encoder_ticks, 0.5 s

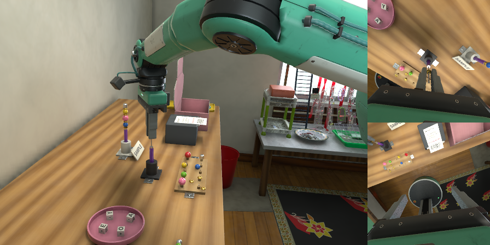R joints 124 39 -93 110 -59 98 -108, 480 -140 352, 0 0 -100, 0 -100 0, 110. L joints 109 18 -119 78 113 -73 90, 686 97 128, 0 0 -100, 62 -78 0, 12. Torso joints 521. Base. Camera 413 770 414, 25 -91 -33, -96 -28 5
3459,2497,988,3299,1372,3162,820,110,3293,2256,699,2933,3335,1215,3069,12,521,0,0,2048

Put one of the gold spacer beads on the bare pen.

3459,2497,988,3300,1372,3162,820,110,3269,2256,694,2936,3315,1237,3077,8,521,0,0,2048
